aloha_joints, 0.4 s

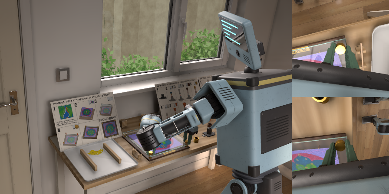R joints 74 6 -91 85 59 -83 -16, 391 36 51, 0 0 -100, -99 -11 0, 25. L joints 48 55 -57 107 57 -82 18, 388 318 50, -1 0 -100, 44 90 0, 25. Torso joints 484. Base. Camera -863 1279 1051, 75 -54 -38, -55 -83 8
[0.838, 0.968, -1.000, 1.867, 0.995, -1.436, 0.322, 0.22, 1.294, 0.109, -1.595, 1.481, 1.031, -1.450, -0.271, 0.22, 0.484, 0.000, 0.000, 0.000]

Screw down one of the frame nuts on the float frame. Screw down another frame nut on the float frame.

[0.932, 0.998, -1.129, 1.866, 1.028, -1.380, -0.540, 0.00, 1.182, 0.112, -1.457, 1.492, 0.911, -1.541, 0.574, 0.00, 0.484, 0.000, 0.000, 0.000]
